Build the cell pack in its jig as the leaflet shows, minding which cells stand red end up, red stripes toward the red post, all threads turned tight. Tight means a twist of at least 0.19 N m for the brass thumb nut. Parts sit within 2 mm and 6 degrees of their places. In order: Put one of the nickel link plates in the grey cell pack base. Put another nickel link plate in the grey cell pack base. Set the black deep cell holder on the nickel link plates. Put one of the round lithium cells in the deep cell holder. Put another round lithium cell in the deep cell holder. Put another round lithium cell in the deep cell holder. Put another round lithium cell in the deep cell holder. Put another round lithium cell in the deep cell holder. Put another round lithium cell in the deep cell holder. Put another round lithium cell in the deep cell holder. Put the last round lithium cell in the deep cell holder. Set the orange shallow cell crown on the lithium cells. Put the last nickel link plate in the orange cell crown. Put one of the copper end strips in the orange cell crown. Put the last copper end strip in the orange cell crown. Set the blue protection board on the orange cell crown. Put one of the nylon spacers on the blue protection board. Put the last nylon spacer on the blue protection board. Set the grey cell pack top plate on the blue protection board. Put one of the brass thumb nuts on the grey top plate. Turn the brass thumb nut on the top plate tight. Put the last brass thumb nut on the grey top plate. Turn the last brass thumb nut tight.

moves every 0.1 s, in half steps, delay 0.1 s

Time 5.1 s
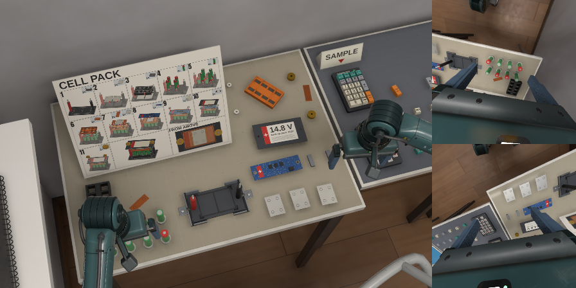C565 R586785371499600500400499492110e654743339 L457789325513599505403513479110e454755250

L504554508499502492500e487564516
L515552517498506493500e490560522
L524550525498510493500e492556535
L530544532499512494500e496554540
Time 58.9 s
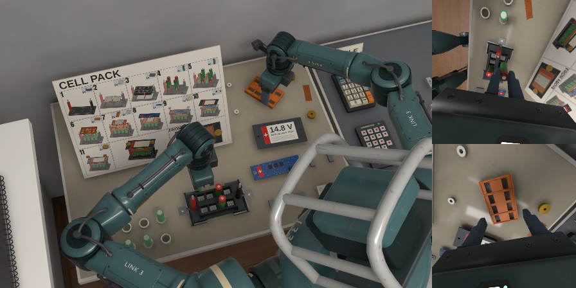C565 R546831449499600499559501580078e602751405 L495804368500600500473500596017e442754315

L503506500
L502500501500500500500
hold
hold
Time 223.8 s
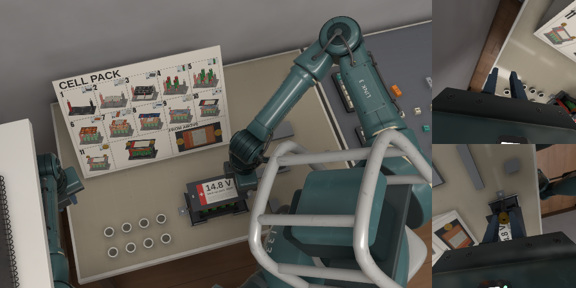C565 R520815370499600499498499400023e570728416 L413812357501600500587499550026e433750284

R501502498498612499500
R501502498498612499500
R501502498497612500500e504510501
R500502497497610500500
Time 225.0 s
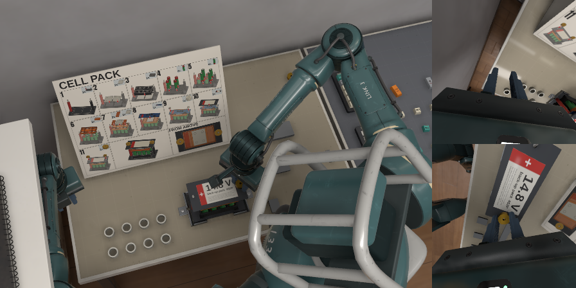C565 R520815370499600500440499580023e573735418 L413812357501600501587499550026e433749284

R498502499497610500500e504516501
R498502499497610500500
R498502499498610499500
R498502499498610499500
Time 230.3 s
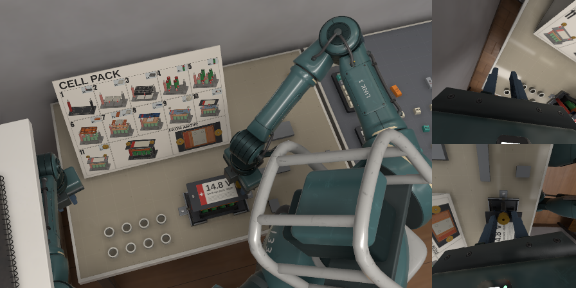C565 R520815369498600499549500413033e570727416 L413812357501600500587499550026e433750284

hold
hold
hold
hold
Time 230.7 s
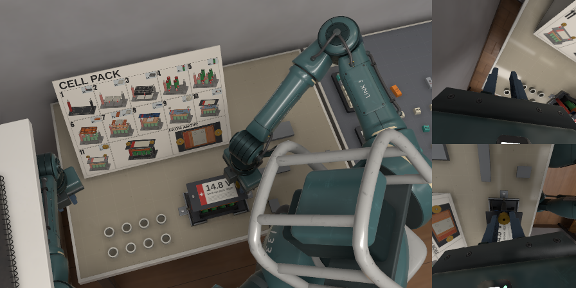C565 R520815370499600499549500413024e569727416 L413812357501600500587499550026e433750284

hold
R500500500499508502500
R500500500497544500500
R501500498498584499500e500502500
R501500498498604499500
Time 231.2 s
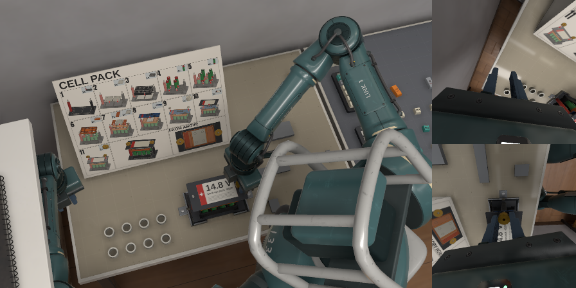C565 R520815370499600499528499404024e570728416 L413812357501600500587499550026e433750284

R501500498498608499500
R501500498498608499500
R501500498497606500500
R501500498497608500500e503506500
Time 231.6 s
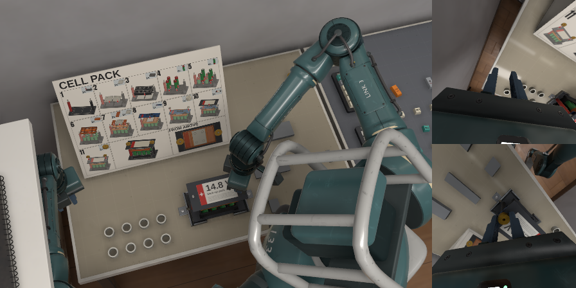C565 R520815370499600499451499413024e571730417 L413812357501600500587499550026e433750284

R500500497498608499500
R500500497498608499500
R500500500497608500500
R500500500499606502500
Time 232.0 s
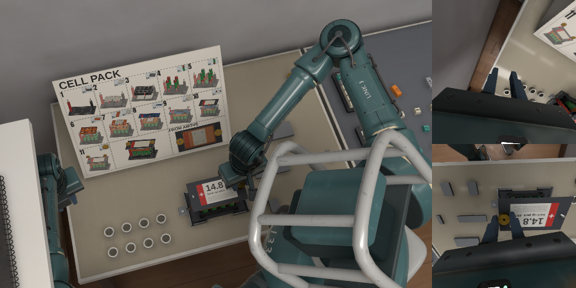C565 R520815370499600499403499475024e572732417 L413812357501600500587499550026e433750284

R500500497500608500500e502510501
R498500499500610500500
R498500499497608500500
R502500501499608502500
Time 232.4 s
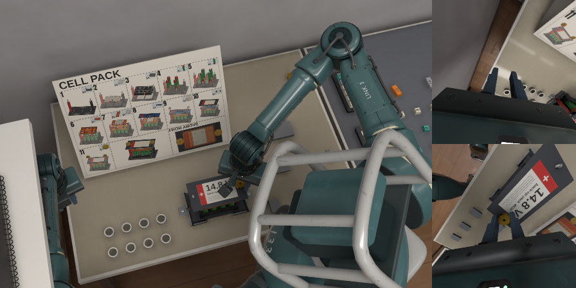C565 R520815369499600500415499552023e573735417 L413812357501600501587499550026e433750284

R502500501500606500500e504510501
R502500501498606499500
R503500500498608499500
R503500500498610499500e503512500
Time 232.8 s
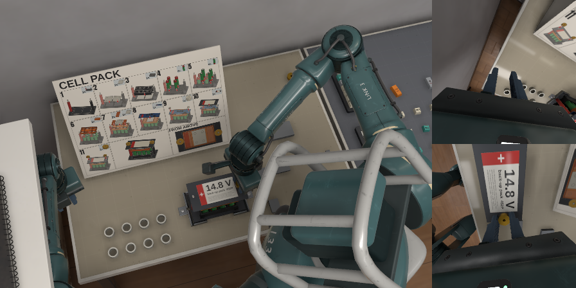C565 R519815370498600500477500597023e574738418 L413812357501600501587499550026e433750284

R503500500498608499500
R503500497498608499500
R503500497498608499500
R503500497497606497500e504512501
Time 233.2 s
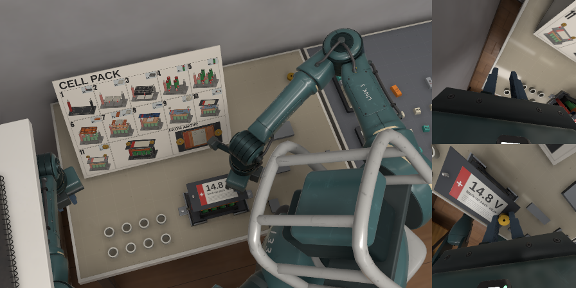C565 R519815370499600500555500584023e575741418 L413812357501600500587499550026e433750284

R503500497496608499500
R501500496497608500500
R501500496498600499500e503512500
R501500496498566499500
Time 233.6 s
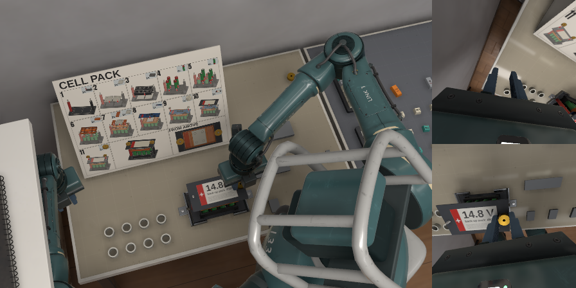C565 R520815370499600500598501520023e576744418 L413812357501600500587499550026e433750284

hold
hold
hold
R500500497499528502500
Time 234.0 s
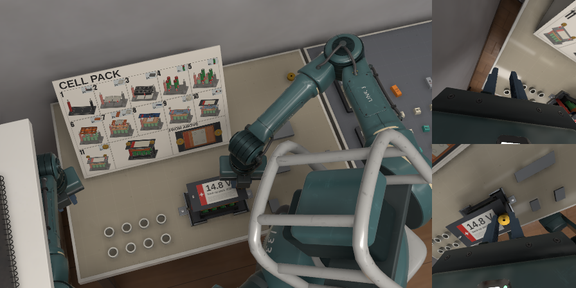C565 R520815370500600500600500501023e576744418 L413812357501600500587499550026e433750284

R500500497499554502500
R498500499498566499500
R500500500498564499500
R500500500500540500500
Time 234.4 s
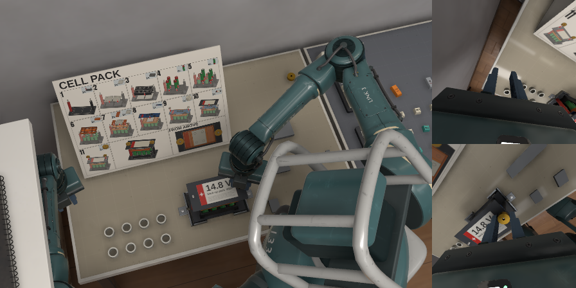C565 R520815369500600499594500465025e577747418 L413812357501600500587499550026e433750284

hold
hold
R500500500500500500510
R502500501500500500509
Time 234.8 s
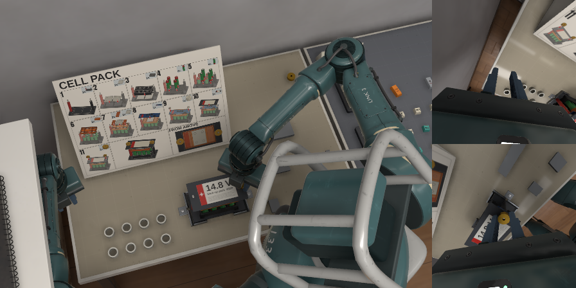C565 R520815369499600499589500454024e577747418 L413812357501600500587499550026e433750284

hold
R500500500
hold
hold
R498500499500494500500
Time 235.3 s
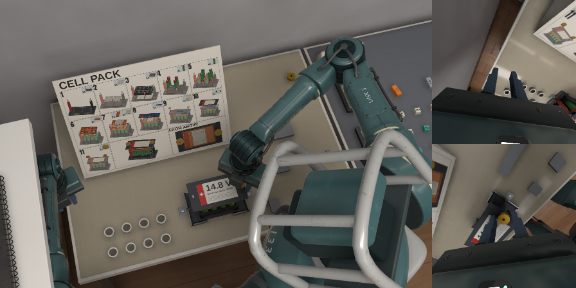C565 R520815369499600499589500454033e577747418 L413812357501600500587499550026e433750284

R498500499500462500500e496488502
R500500500500426500500
R500500500500410500500
R501500498502406501500
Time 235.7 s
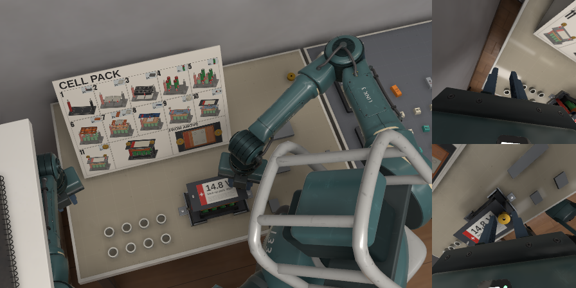C565 R520816369500600499600500498033e576745418 L413812357501600500587499550026e433750284

R500500500502406501500e496482502
R500500500500406500500
R500500500500406500500
R500500500500406500500
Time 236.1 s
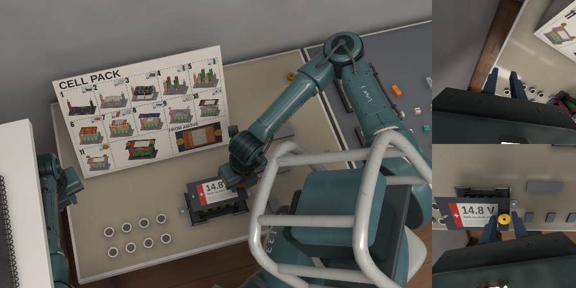C565 R520816369499600499578501563033e575742418 L413812357501600501587499550026e433750284

R500500500502408501500e493482499
R500500500502408501500
R500498500500406500500
R500498500500412500500
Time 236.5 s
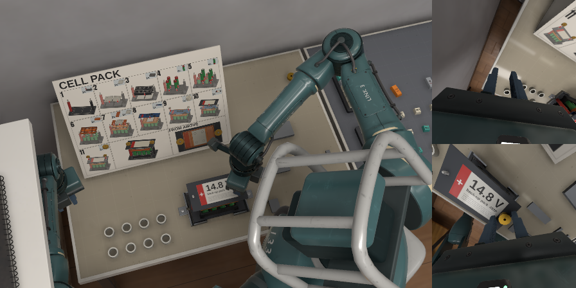C565 R520815369499600500520501598033e574739418 L413812357501600501587499550026e432751284

R500500500500444500500
hold
hold
R500500500500500500467
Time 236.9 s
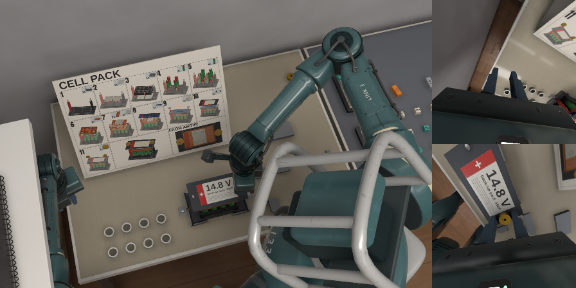C565 R520815369499600499495501600033e574739418 L413812357501600501587499550026e432751284

hold
hold
hold
hold
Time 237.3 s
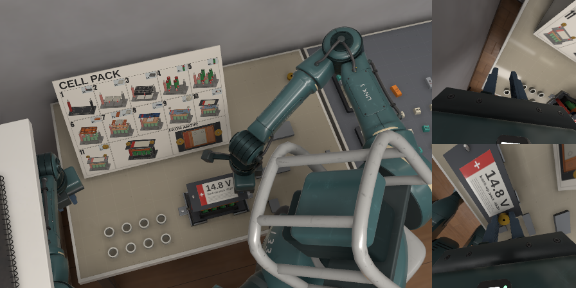C565 R520815369499600500495500600023e574739418 L413812357501600500587499550026e432751284

hold
R501502498500506500500
R501502498500534500500
R501502498500566500500e500502500
R501502498498582499500
R500502497498582499500
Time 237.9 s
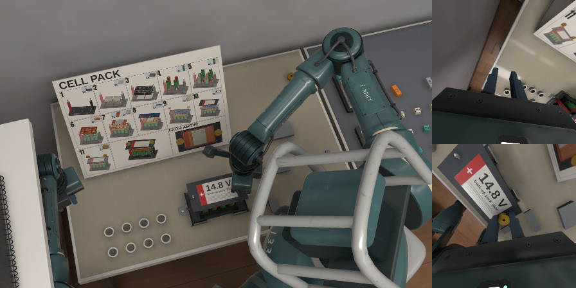C565 R520815370499600500525500597024e574739418 L413812357501600500587499550026e433750284

R500500497500552500500
R500500497499522502500
hold
hold
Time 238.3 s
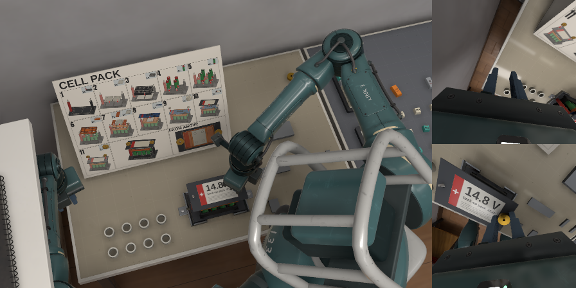C565 R520816370499600500553501584024e574740418 L413812357501600500587499550026e433750284

R500500497498534499500
R500500497498568499500
R500500497499582502500
R500500497499578502500e503506500
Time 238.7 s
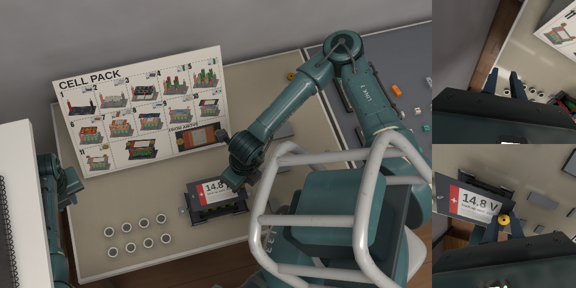C565 R520816370500600500577501564024e575743418 L413812357501600500587499550026e433750284

R500500497500552500500
hold
hold
hold
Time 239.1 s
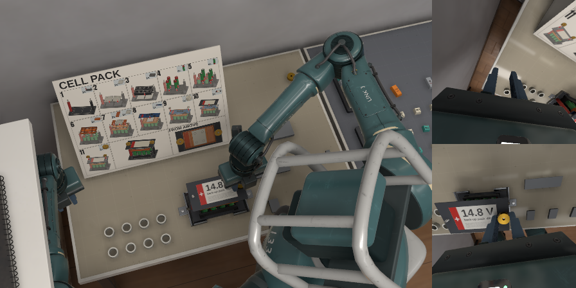C565 R520816369499600500592501539024e575743418 L413812357501600500587499550026e432750284

R500500500497530500500
R500500500497560500500
R500500500500570500500
R500500500501564498500
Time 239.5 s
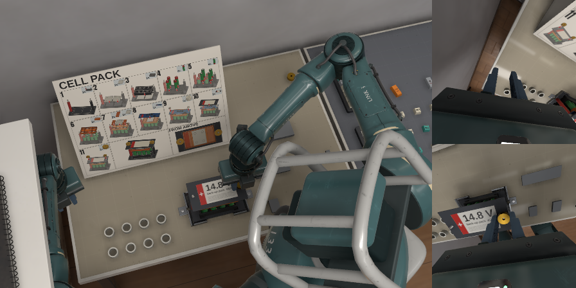C565 R520816369499600499599501512024e576745418 L413812357501600501587499550026e433750284

R500500500500540500500
R502500501500516500500
hold
hold
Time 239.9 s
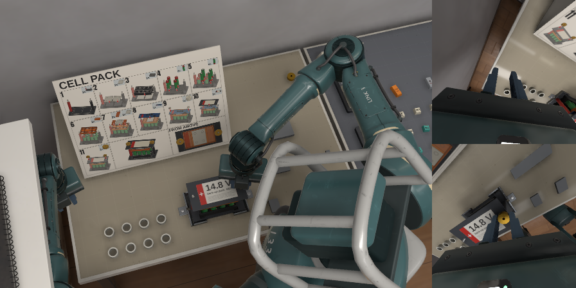C565 R520815369499600499599501488023e576746418 L413812357501600501587499550026e433750284

R502500501500528500500
R502500501500550500500
R502500501498538499500
hold
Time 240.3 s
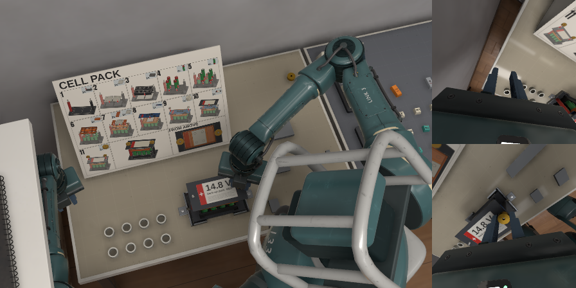C565 R520815369499600499594501467024e577747418 L413812357501600500587499550026e432750284

hold
R501500498501500498510
R501500498501500498508
R501500498500500500500
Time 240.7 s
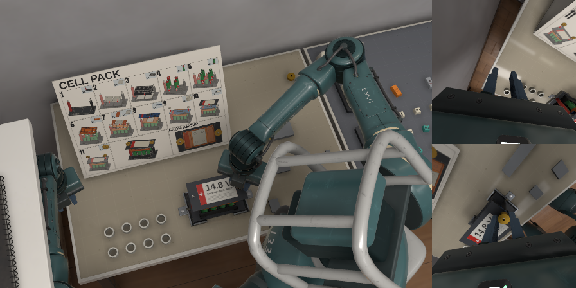C565 R520816369499600499594500465028e576747418 L413812357501600500587499550026e433750284

R500500500e502494501
Re497490500
hold
R500500500500494500500
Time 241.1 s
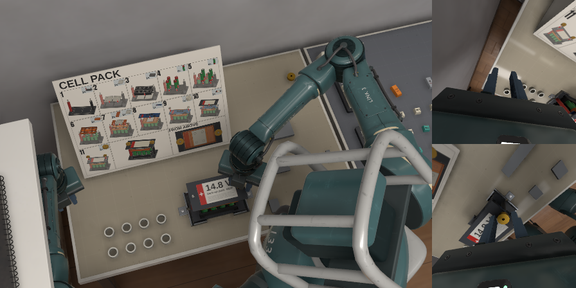C565 R520816369499600499594500465032e576746418 L413812357501600500587499550026e433751284

R500500500500462500500
R500500500500426500500
R497500500502410501500
R498500499502406501500
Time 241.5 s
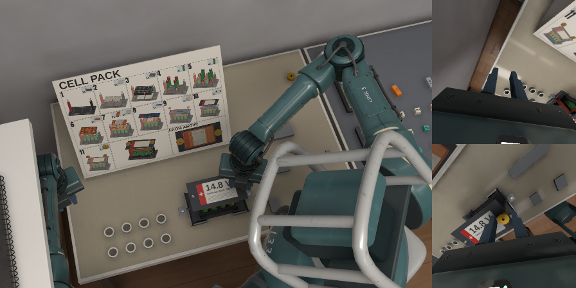C565 R520816369499600499600501501032e576744418 L413812357501600500587499550026e433750284

R500500500500406500500
R502500501500408500500e496484499
R500500500500406500500
R500500500502406501500
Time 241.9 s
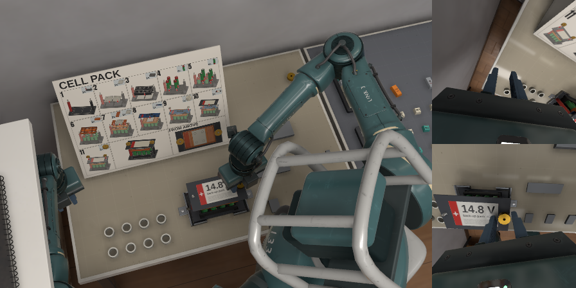C565 R520815369499600499577501564032e575742418 L413812357501600500587499550026e433750284

R500500500502406501500
R500498500500406500500e493480499
R500500500500408500500
R500500500500412500500
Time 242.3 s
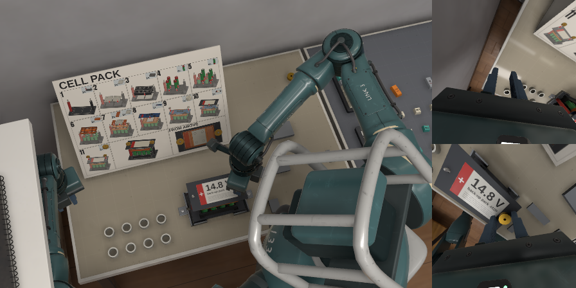C565 R520816369499600499517501598032e574738418 L413812357501600500587499550026e433750284

R500500500500444500500
R500500500500480500500
hold
R500500500500500500468
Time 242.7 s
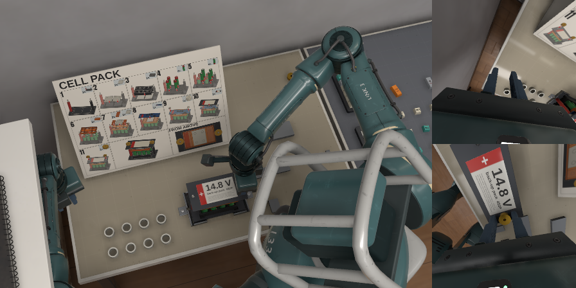C565 R520816369499600499483500599032e573738418 L413812357501600501587499550026e433750284

hold
hold
hold
hold
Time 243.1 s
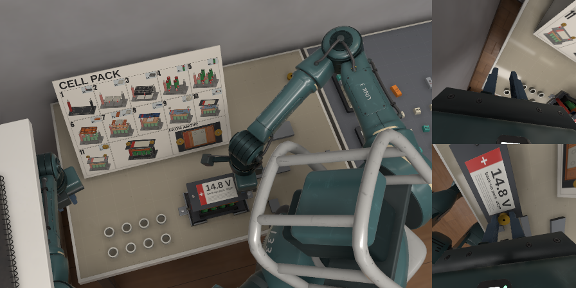C565 R520816370499600500484500599024e573738418 L413812357501600500587499550026e433750284

hold
R500500497500506500500
R500500497500532500500
R500500497500562500500
R501500498498576499500
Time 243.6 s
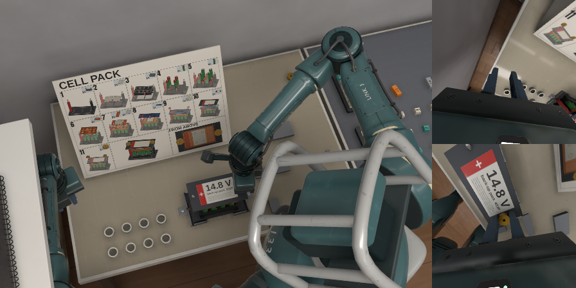C565 R519816369499600500506500600023e573739418 L413812357501600500587499550026e433750284

R504500498498580499500e504508501
R501500498499582502500
R500500497499576502500
R500500497498548499500
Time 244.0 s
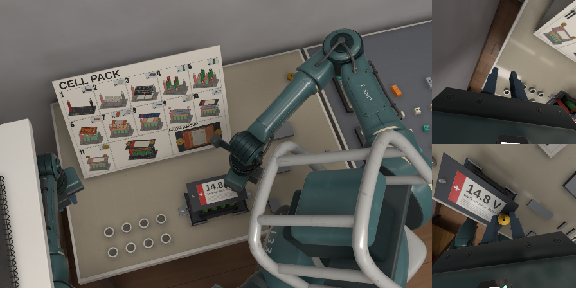C565 R520816370499600500559501581024e575741418 L413812357501600500587499550026e433750284

hold
R500500497500504500500
hold
hold
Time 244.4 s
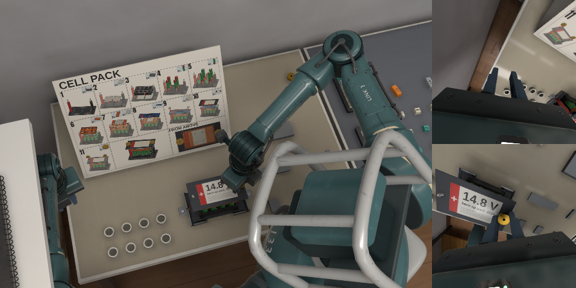C565 R520816370499600500565500576023e575741418 L413812357501600500587499550026e433750284

R500500497499532502500
R500500497497566500500e501506498
R498500499498578499500
R498500499500580500500
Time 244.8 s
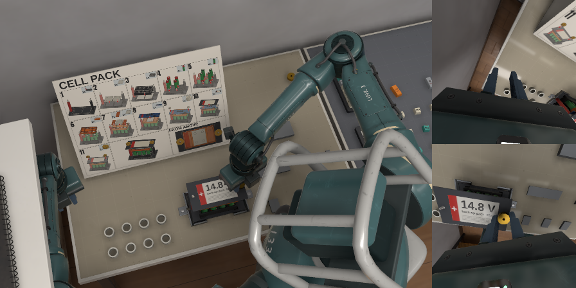C565 R520816369500600499588501548025e575742418 L413812357501600500587499550026e433750284

R498500499500582500500
R498500499499574502500
R500500500499546502500
R500500500500516500500
